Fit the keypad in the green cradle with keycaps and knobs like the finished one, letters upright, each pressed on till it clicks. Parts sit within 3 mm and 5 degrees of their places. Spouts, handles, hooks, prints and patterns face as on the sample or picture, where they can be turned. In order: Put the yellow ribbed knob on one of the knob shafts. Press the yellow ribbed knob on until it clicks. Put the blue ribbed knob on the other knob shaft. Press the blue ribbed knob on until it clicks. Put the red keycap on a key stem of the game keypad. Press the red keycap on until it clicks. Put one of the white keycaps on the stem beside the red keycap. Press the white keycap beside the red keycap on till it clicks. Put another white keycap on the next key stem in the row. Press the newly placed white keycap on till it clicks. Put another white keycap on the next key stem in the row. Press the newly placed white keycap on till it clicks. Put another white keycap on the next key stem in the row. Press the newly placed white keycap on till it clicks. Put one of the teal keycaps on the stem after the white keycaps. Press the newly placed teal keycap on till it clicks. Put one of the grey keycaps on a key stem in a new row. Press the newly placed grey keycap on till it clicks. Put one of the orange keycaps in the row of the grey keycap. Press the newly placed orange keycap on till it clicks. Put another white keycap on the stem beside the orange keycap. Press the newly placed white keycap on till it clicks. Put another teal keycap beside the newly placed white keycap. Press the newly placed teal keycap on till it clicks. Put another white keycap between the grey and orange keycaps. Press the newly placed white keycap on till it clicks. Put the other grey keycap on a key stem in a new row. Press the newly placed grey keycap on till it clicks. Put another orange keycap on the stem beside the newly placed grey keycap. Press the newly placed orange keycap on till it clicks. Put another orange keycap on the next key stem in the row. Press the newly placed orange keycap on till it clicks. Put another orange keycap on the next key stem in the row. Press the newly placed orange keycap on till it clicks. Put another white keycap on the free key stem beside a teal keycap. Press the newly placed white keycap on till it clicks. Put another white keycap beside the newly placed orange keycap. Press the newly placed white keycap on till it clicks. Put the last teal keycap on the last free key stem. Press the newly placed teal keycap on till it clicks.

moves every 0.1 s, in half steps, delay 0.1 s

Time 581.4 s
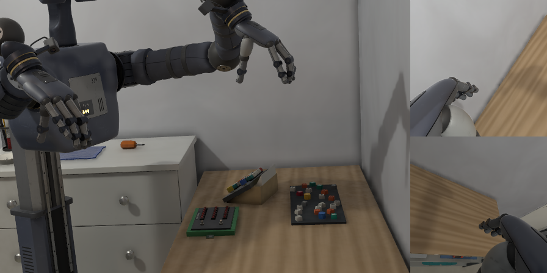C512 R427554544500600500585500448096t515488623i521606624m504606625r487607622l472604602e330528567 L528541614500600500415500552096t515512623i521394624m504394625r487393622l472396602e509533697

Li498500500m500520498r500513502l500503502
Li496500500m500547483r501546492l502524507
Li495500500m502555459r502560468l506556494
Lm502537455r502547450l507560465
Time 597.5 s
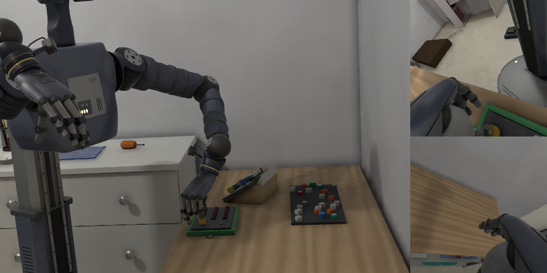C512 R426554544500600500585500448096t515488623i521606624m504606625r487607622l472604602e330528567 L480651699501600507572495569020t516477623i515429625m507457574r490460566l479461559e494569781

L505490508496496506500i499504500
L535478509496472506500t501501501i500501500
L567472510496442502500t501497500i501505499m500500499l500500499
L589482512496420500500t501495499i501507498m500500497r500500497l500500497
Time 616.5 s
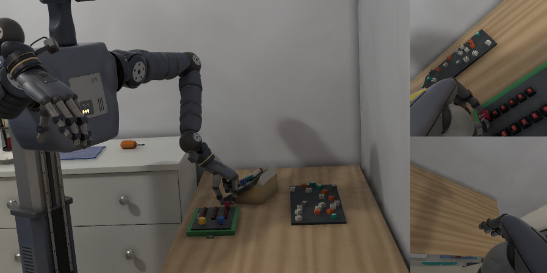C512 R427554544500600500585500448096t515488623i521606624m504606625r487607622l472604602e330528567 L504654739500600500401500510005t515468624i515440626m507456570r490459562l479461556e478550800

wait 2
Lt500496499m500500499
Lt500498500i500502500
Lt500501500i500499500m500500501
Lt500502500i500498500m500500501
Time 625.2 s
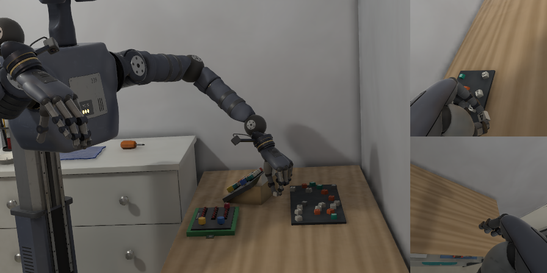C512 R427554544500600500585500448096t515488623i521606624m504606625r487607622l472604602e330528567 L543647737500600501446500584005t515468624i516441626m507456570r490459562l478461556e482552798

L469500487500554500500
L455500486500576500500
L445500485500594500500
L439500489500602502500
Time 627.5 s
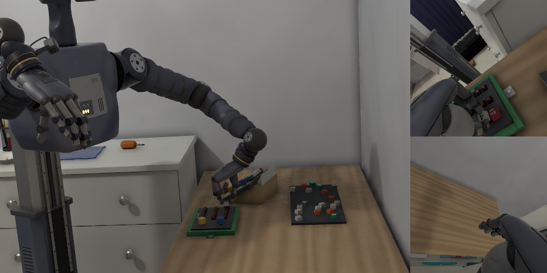C512 R427554544500600500585500448096t515488623i521606624m504606625r487607622l472604602e330528567 L503651734500600500599500489005t515468624i516441626m507456570r490459562l478461556e487574786

L500512500
L500512500
L498510500
L498508500
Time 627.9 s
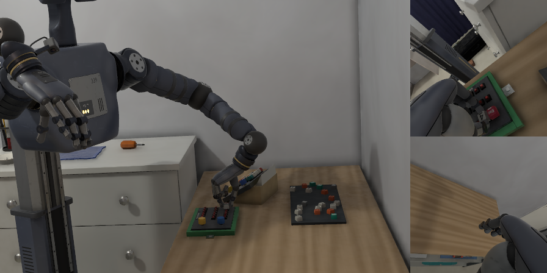C512 R427554544500600500585500448096t515488623i521606624m504606625r487607622l472604602e330528567 L503654734500600500599500489005t515468624i516441626m507456570r490459562l478461556e487574785

hold
hold
hold
Lt500497499i500502499
L500502502t500499500i500501500
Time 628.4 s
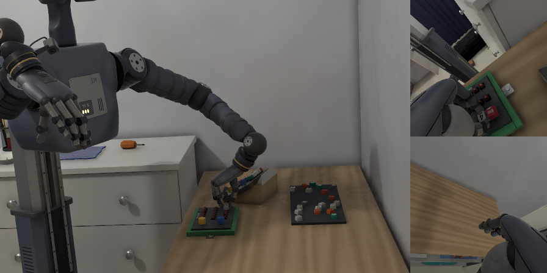C512 R427554544500600500585500448096t515488623i521606624m504606625r487607622l472604602e330528567 L503654734500600500599500489005t516468624i516441626m507456570r490459562l478461556e487574785

Lt500501500i500499500
Lt500503500i500497500
Lt500504500i499496500
L500498500t500506500i499492500m500500501r500500501l500500501
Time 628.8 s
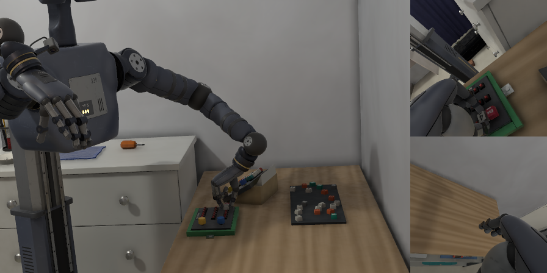C512 R427554544500600500585500448096t515488623i521606624m504606625r487607622l472604602e330528567 L503654734500600500599500489009t515471624i516439626m507456570r490459562l478461556e487574785

L500488500t500508500i500490500m500500502r500500502l500500502
L496480500t500505500m500501503
L484480501504500498500m500500502r500500502l500500502
L472484500506500499500m500500502r500500502
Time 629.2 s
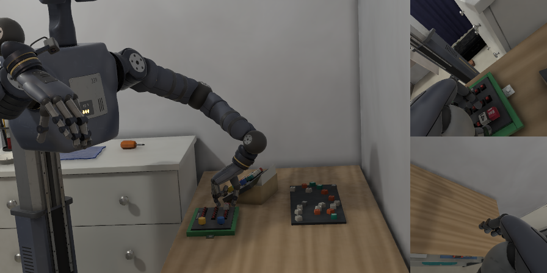C512 R427554544500600500585500448096t515488623i521606624m504606625r487607622l472604602e330528567 L502652734500600500599500489020t515478624i515429626m507456572r490459564l478461558e487573786

L470494501506500499500l501500501
L472504502506500499500
L484512501
L494516499
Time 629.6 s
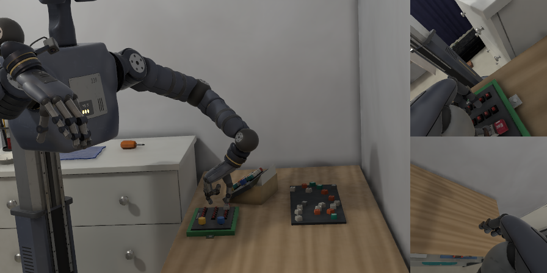C512 R427554544500600500585500448096t515488623i521606624m504606625r487607622l472604602e330528567 L496651735502600505599499489021t515478624i515428626m507456574r490459565l479461559e486572788

L498518500
L498524502
L498530504t499500500
L498536506
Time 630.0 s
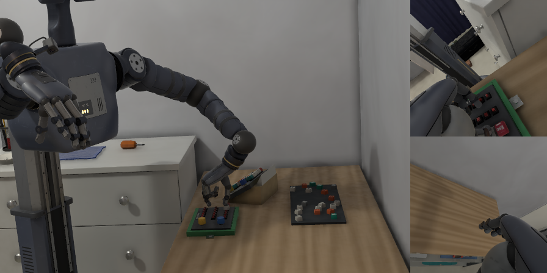C512 R427554543500600500585500448096t515488623i521606624m504606625r487607622l472604602e330528567 L496652734504600505599497489021t516478624i515428626m507456574r490459565l479461559e486572788

L498536504t498500501
hold
hold
L498512506t498499502i499506500
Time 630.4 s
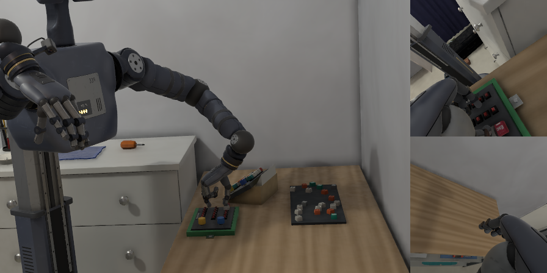C512 R426555543500600500585500448096t515488623i521606624m504606625r487607622l472604602e330528567 L496652734506600505599495489021t516478623i515428626m507456574r490459565l479461559e486572788

L502492504501496510500t499498501
L524476502501474508500t500496500i500506499
L548466498502446504500t500494500
L567474496504418502500t500495500i500501500
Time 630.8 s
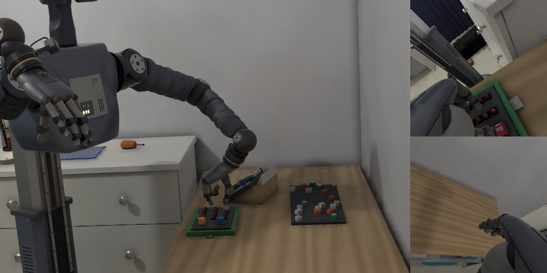C512 R428554544500600500585500448096t515488623i521606624m504606625r487607622l472604602e330529567 L499649735502600506600498503016t515476624i515434625m507456574r490459565l479461559e486569789

L581490497504402502500t500499500i500501500
L589500497504396504500t500498499i500504499m500500499r500500499l500500499
L593502498504396504500t500499500i500501500m500500501r500500501l500500501
L590502500504396504500i500499500
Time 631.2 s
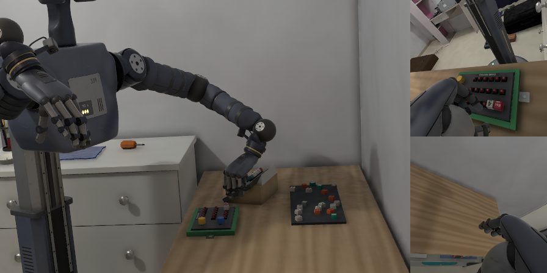C512 R427554544500600500585500448096t515488623i521606624m504606625r487607622l472604602e330528567 L516647734493599508573499569011t515473624i515437625m507456573r490459565l479461559e485568790

L586500501502394502500e495484512
L582500507502394502500e491474517
L577500517502394504500
L574502530500394504500
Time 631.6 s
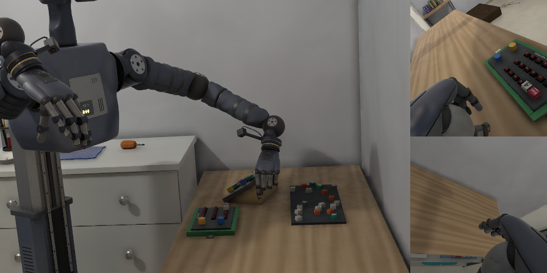C512 R427554544500600500585500448096t515488623i521606624m504606625r487607622l472604602e330528567 L535647734486599501502499600012t515472625i515435625m507456575r490459566l479461560e484564793

L569502540498396502500
L560500549498398502500
L552500555498402502500
L536500545498424500500
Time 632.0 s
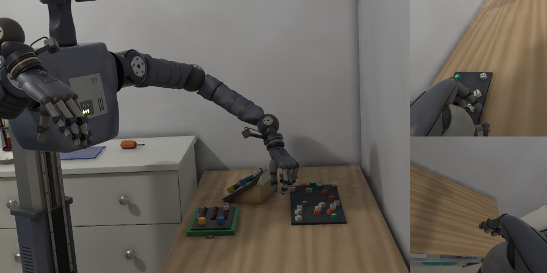C512 R427554544500600500585500448096t515488623i521606624m504606625r487607622l472604602e330528567 L549647743486598488431499572012t515472625i515435625m507456575r490459566l479461560e481556797

L521500532498448498500
L516500525500462500500
L516500525500464500500
L514502523498464500500
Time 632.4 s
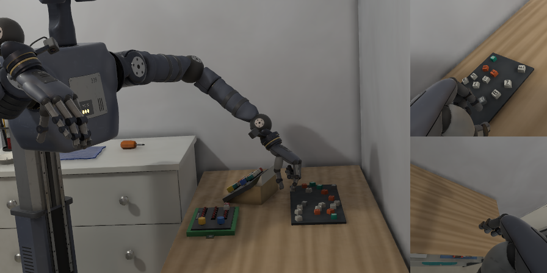C512 R427554544500600500585500448096t515488623i521606624m504606625r487607622l472604602e330528567 L555647750492598483408499540012t515472625i515435625m507456575r490459566l479461560e481551798

L514500523498464500500
L516500525498464500500
L516500525498464500500
L516502525498464502500
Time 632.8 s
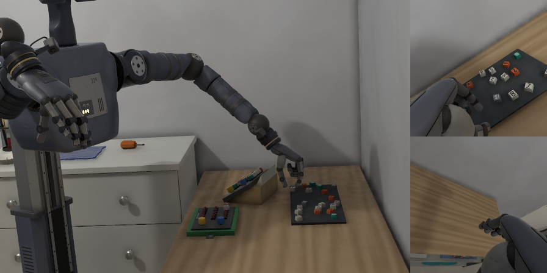C512 R427554544500600500585500448096t515488623i521606624m504606625r487607622l472604602e330528567 L559647755497598480401500515012t515472625i515435625m507456575r490459566l479461560e481550798

L518500524498464500500
L518500524498462500500
L522500530498454500500e490522503
L532500547498428498500
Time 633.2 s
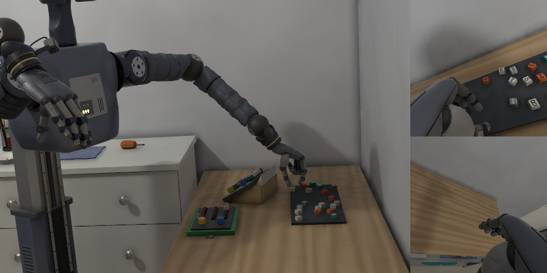C512 R427554544500600500585500448096t515488623i521606624m504606625r487607622l472604602e330528567 L563647761502598478401499487012t515472625i515435625m507456575r490459566l479461560e480553798

L541504566498406498500
L550504568496398496500
L543516558496408496500
L525532534498440498500
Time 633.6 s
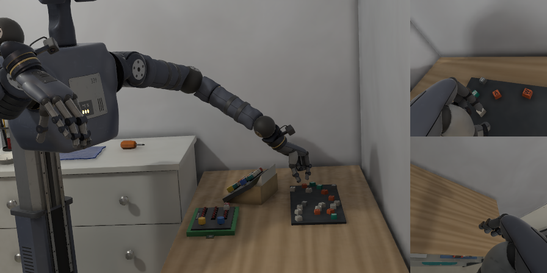C512 R427554544500600500585500448096t515488623i521606624m504606625r487607622l472604602e330529567 L572648774518597483431500428012t515472625i515435625m507456575r490459566l479461560e480569794

L511536513500472500500
L504522502
hold
hold
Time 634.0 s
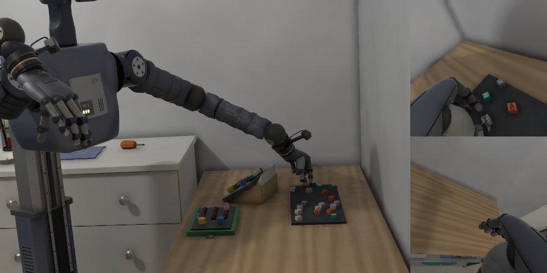C512 R427554544500600500585500448096t515488623i521606624m504606625r487607622l472604602e330529567 L575653778522597486447500415011t515472625i515435625m507456575r490459566l479461560e481576790

hold
hold
hold
hold
L500500498
